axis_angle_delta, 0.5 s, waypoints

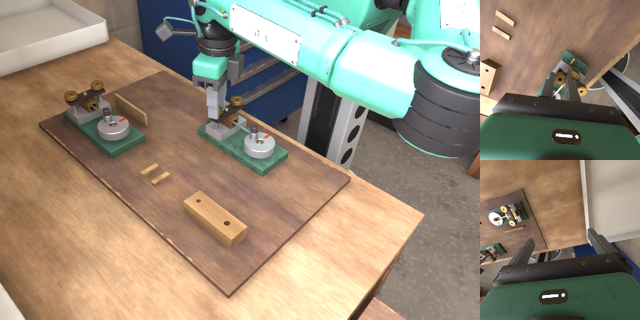R 573 -367 285, 0 0 -100, 0 -100 0, 110. L 446 64 97, 0 0 -100, -88 -48 0, 22. Camera 849 528 518, -53 -52 -67, -73 68 5

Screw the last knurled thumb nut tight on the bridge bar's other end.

right position: 0.1 0.0 -0.1
left position: 0.0 -0.1 0.1; rotation: -0.01 -0.01 -1.00 61.3; gripper: 0.0
